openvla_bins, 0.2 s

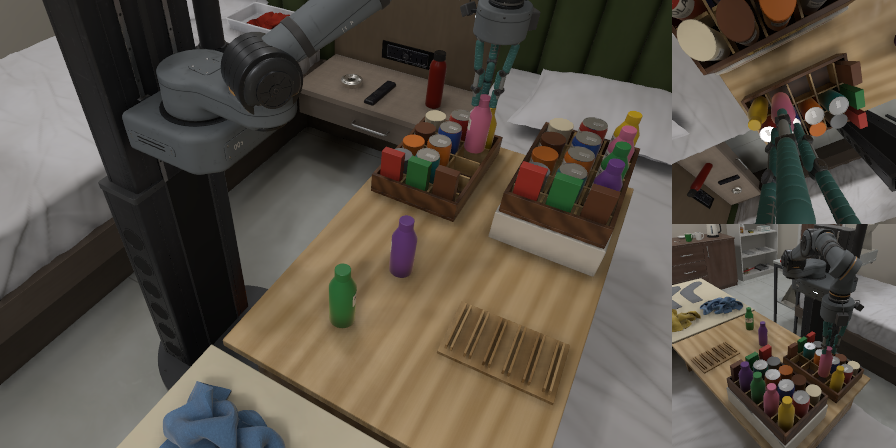R 314 -266 1119, 0 73 69, -22 67 -71, 25. Base. Camera 1562, 0 -73 -69

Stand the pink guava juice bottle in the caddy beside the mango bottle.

129 137 137 128 127 127 2 128 128 128
